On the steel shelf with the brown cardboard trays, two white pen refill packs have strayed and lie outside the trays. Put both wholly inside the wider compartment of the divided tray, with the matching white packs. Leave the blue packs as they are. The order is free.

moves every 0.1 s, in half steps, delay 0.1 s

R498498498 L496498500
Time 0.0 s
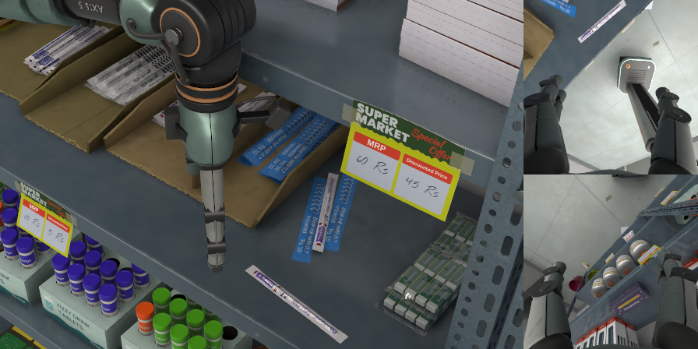C541 R596650289500600500485500599126t500425646i512574647m488574647e520614278 L490656416500600500515500401126t500575645i512426647m488426647e422610456

hold
hold
hold
R496498498
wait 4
L496502496500500498500t500499500i500501500m500501500
L497520486503504494500t500491500i500509500m500509500
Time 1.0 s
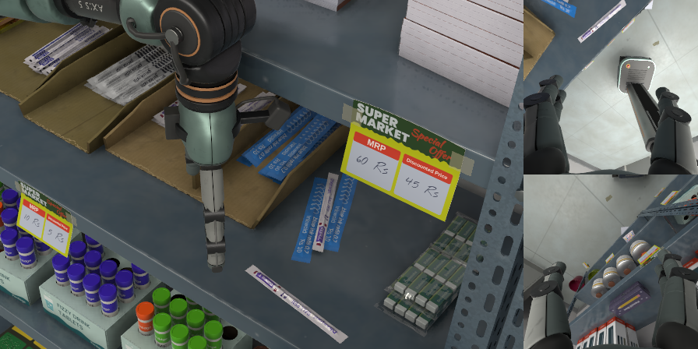C541 R596650289500600500485500599126t500425646i512574647m488574647e520614278 L490656416500600500515500401126t500575645i512426647m488426647e422609456

L497546474503510488500t500488500i500512500m500512500
L496568463502512484500t500489500i500511500m500511500
L494580461502512484500t500491500i500511500m500511500
L499592468500516484500t500493500i500511500m500511500
L512600481496524483500t500494500i500511500m500511500
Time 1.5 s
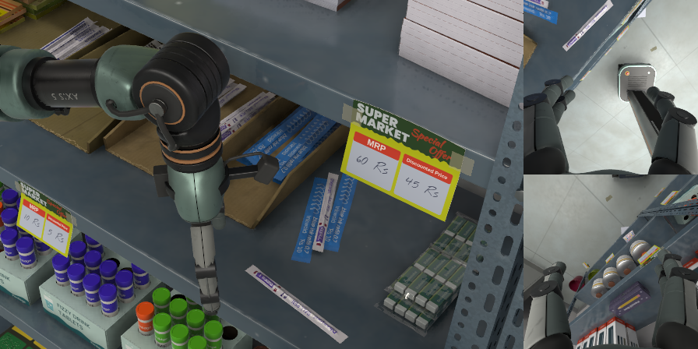C541 R596650289500600500485500599126t500425646i512574647m488574647e520614278 L490672409510599500507500400102t500561646i512441647m488441647e413631437

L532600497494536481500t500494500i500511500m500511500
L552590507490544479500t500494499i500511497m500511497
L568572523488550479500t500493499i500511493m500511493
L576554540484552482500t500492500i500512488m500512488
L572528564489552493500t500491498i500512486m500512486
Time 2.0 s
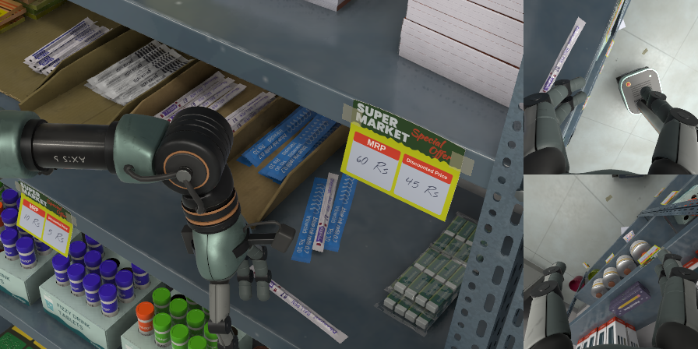C541 R596650289500600500485500599126t500425646i512574647m488574647e520614278 L502694410524596486471493404075t500551645i512459643m488459643e407639424

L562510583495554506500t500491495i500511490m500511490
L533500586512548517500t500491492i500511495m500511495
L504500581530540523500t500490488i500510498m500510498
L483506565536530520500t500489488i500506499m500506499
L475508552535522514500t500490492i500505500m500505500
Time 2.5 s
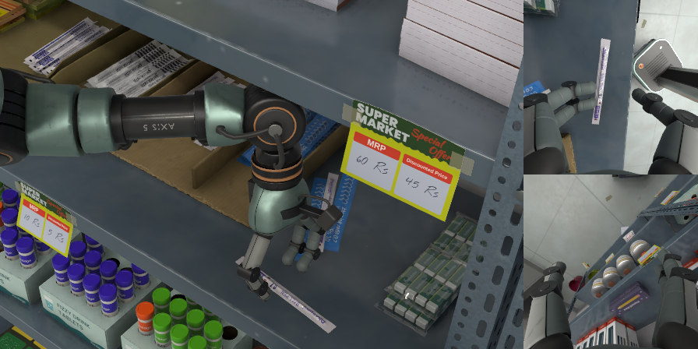C541 R596651289500600500485500599126t500425646i512574647m488574647e520614278 L511698430506599486436493423043t500536636i512476631m488476631e427640431

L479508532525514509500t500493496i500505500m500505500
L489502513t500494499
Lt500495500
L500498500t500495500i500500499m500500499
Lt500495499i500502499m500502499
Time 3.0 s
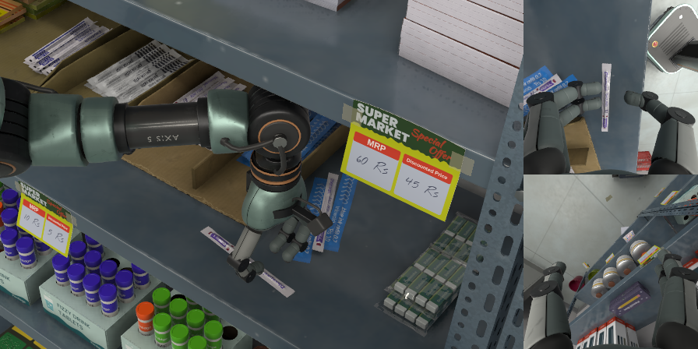C541 R596650289500600500485500599126t500425646i512574647m488574647e520614278 L508700436500600500430500429027t500525629i512481631m488481631e429641429

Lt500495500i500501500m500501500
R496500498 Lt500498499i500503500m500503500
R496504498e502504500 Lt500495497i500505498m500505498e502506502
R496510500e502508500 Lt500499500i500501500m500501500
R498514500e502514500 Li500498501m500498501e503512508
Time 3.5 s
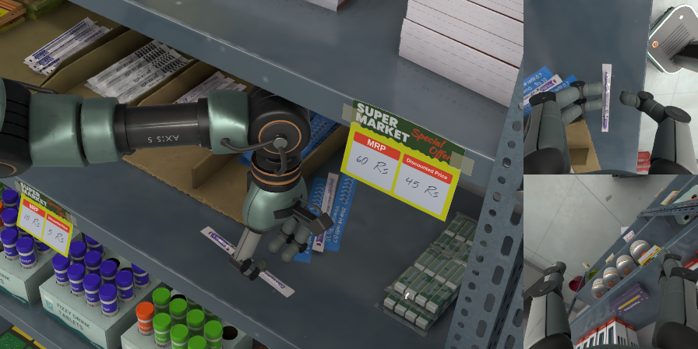C541 R596651289500600500485500599126t500425646i512574647m488574647e520614278 L508700436500600500430500429017t500519628i512485629m488485629e429642429

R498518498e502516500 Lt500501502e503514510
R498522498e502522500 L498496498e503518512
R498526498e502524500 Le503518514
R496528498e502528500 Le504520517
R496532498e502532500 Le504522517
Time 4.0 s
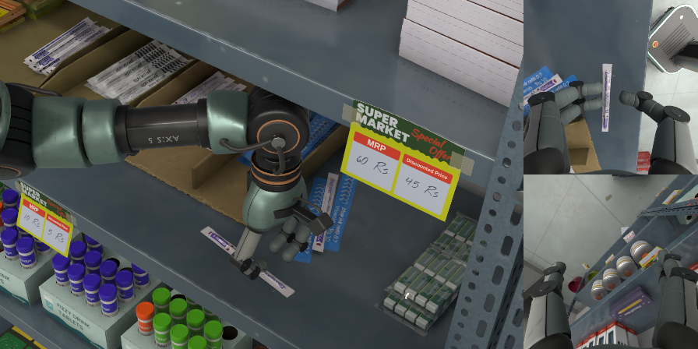C541 R596658289500600500485500599126t500425646i512574647m488574647e520620278 L508700436500600500430500429020t500519629i512482631m488482631e428645432

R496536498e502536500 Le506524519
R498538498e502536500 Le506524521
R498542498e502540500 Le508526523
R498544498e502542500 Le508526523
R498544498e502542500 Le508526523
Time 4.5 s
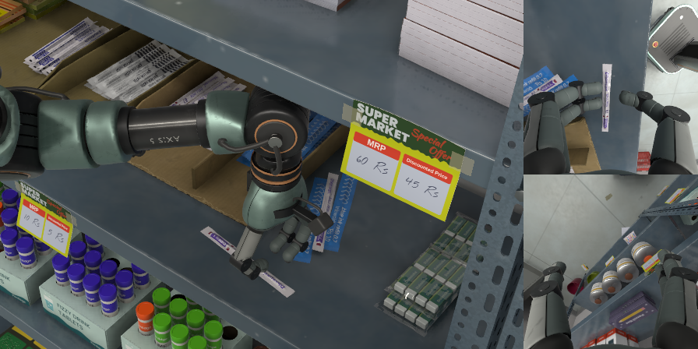C541 R596668289500600500485500599126t500425646i512574647m488574647e520630278 L508700436500600500430500429020t500520629i512482631m488482631e429651437

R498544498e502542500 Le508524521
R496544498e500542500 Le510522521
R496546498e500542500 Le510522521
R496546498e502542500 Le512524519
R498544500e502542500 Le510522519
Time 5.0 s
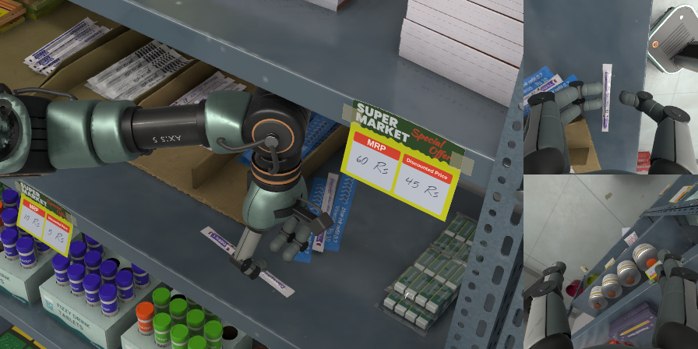C541 R596679289500600500485500599126t500425646i512574647m488574647e520642277 L508700436500600500430500429020t500520629i512482631m488482631e430656443

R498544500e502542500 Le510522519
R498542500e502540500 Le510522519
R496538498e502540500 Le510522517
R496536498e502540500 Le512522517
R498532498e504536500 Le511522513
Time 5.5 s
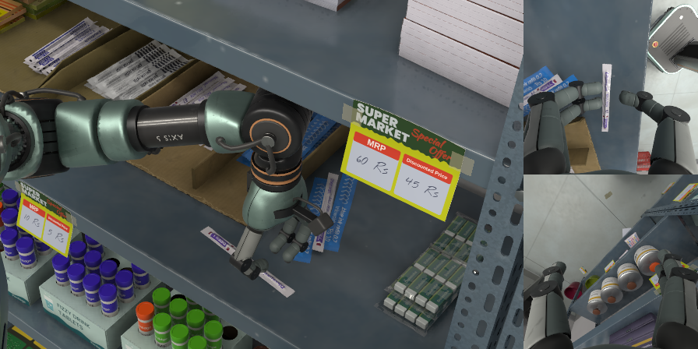C541 R596691289500600500485500599126t500425646i512574647m488574647e520653278 L508700436500600500430500429020t500520629i512482631m488482631e432661449

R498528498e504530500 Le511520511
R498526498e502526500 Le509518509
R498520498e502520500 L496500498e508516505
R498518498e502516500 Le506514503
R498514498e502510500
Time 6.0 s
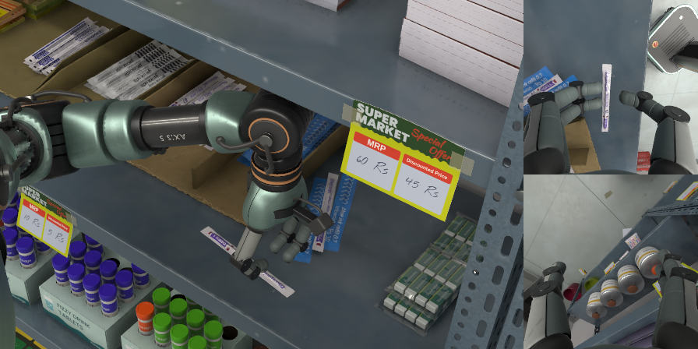C541 R596698289500600500485500599126t500425646i512574647m488574647e520662278 L508700436500600500430500429020t500520629i512482631m488482631e434665453

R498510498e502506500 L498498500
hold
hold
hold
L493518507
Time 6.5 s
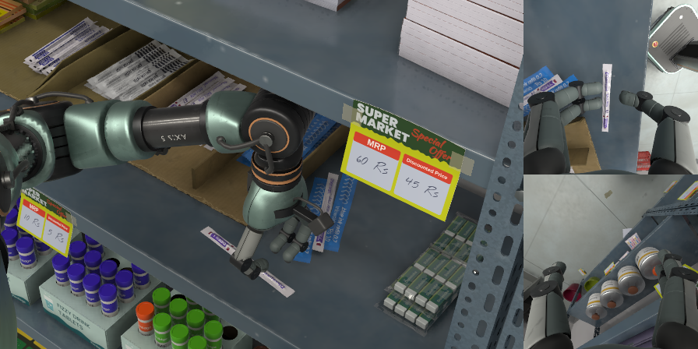C541 R596700289500600500485500599126t500425646i512574647m488574647e520664278 L508700436500600500430500429020t500520629i512482631m488482631e434666453

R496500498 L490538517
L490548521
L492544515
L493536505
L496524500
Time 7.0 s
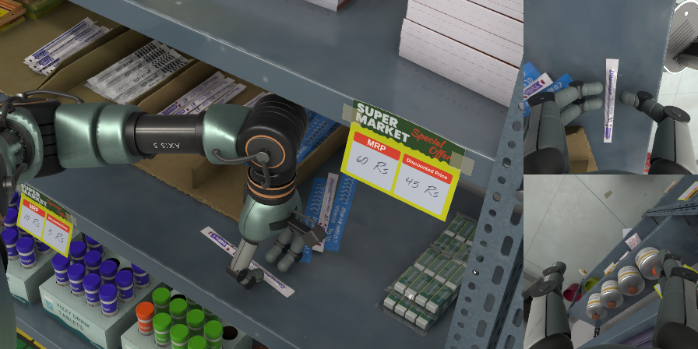C541 R596700289500600500485500599126t500425646i512574647m488574647e520664278 L507709440500600500430500429020t500520629i512482631m488482631e430665454

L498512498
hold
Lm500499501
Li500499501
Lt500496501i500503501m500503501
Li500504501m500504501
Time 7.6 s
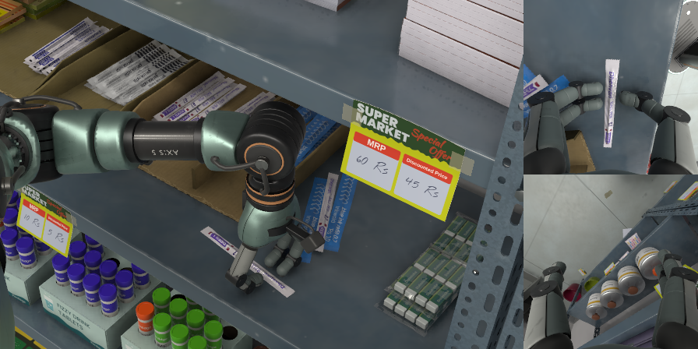C541 R595700289500600500485500599126t500425646i512574647m488574647e520664278 L507711440500600500430500429020t500519628i512482630m488482630e429666453

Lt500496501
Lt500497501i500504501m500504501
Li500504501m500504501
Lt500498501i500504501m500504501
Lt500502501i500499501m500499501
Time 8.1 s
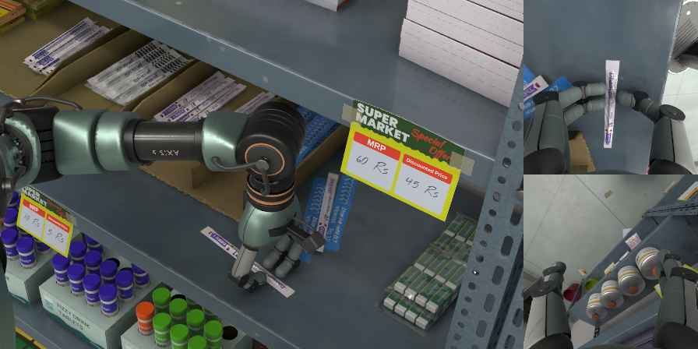C541 R596700289500600500485500599126t500425646i512574647m488574647e520664278 L507711440500600500430500429011t500514628i512487630m488487630e430666453

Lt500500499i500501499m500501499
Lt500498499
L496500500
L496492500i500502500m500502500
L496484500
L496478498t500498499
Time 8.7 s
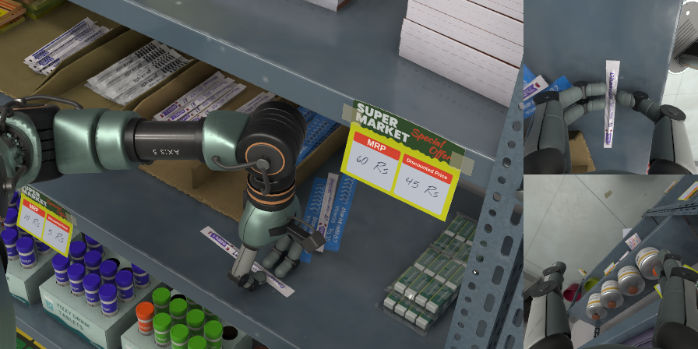C541 R596700289500600500485500599126t500425646i512574647m488574647e520664278 L507711440500600500430500429010t500514629i512487630m488487630e430666453

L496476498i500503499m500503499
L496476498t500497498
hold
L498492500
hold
